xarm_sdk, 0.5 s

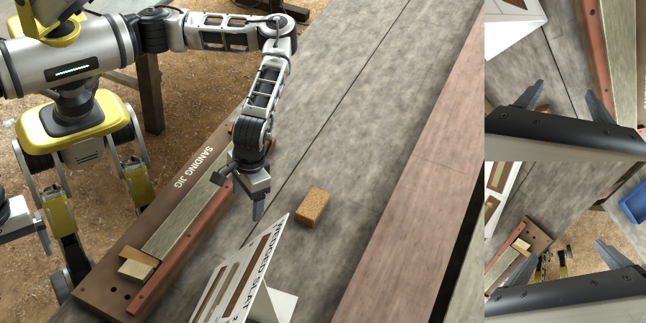R 504 -238 1057, 0 0 -100, 0 -100 0, 110. L 462 247 901, 0 0 -100, -100 1 0, 81. Base. Camera 1164 -173 1848, -61 35 -71, 49 87 1
right.set_servo_cartesian([503.6, -237.7, 1057.0, -180.0, 0.0, 0.0])
right.set_gripper_position(850)
left.set_servo_cartesian([461.8, 247.1, 900.8, -179.9, -0.3, -90.6])
left.set_gripper_position(624)
base.move(0.0, 0.0, 0.0)

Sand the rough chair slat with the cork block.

right.set_servo_cartesian([503.7, -237.7, 1057.0, -180.0, 0.0, 0.0])
left.set_servo_cartesian([481.6, 368.9, 898.7, -179.7, -0.1, -67.9])
base.move(-0.2, 0.0, 0.0)
